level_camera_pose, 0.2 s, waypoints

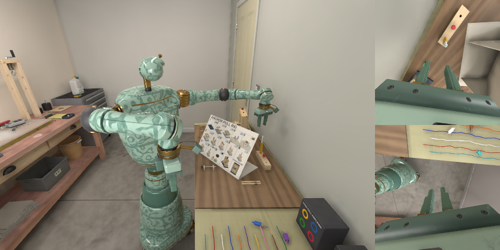R -67 412 439, 0 100 0, 28 0 -96, 17. L 485 510 1086, 3 100 8, -95 6 -32, 36. Base. Camera 765, -2 41 91, 100 5 0
R483603360500600500528500404017 L621627522503600508405506468036 B500500500

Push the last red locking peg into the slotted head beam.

R483603360500600500527500404017 L621640498501600503409502459036
